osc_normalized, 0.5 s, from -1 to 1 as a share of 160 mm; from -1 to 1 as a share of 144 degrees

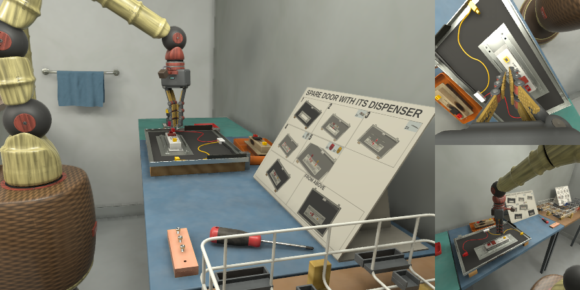R 485 100 93, 3 -3 -100, -86 50 -4, 7. Camera 431 -1037 301, 17 95 -25, 99 -17 2

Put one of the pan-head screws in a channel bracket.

[0.021, 0.745, -0.024, -0.003, -0.003, 0.183, 1.00]
